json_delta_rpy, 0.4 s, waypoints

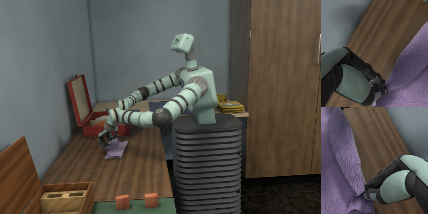R 555 76 50, -11 -4 -99, 92 37 -12, 0, tips 12 33 105, 18 41 105, 4 42 106. L 584 236 57, -9 4 -99, -92 37 10, 0, tips 13 -27 103, 18 -36 103, 4 -36 104. Base. Camera 361 1755 625, -5 -97 -23, -100 6 -3

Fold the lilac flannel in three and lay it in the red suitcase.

{"right": {"position": {"x": 21.8, "y": -2.0, "z": -16.0}, "rotation": {"roll": 0.2, "pitch": -0.3, "yaw": -0.5}, "thumb": {"thumb_x": 2.9, "thumb_y": 23.9, "thumb_z": -10.6}, "index": {"index_x": -1.9, "index_y": -14.6, "index_z": -6.9}, "middle": {"middle_x": 0.2, "middle_y": -8.1, "middle_z": -4.7}}, "left": {"position": {"x": 24.4, "y": -1.8, "z": -15.6}, "rotation": {"roll": 0.0, "pitch": 0.1, "yaw": -0.1}, "thumb": {"thumb_x": 2.6, "thumb_y": -24.1, "thumb_z": -10.5}, "index": {"index_x": -3.0, "index_y": 15.7, "index_z": -9.6}, "middle": {"middle_x": 0.3, "middle_y": 7.5, "middle_z": -5.0}}, "base": {"forward": 0.1, "left": 0.0, "turn_left": 0.0}}
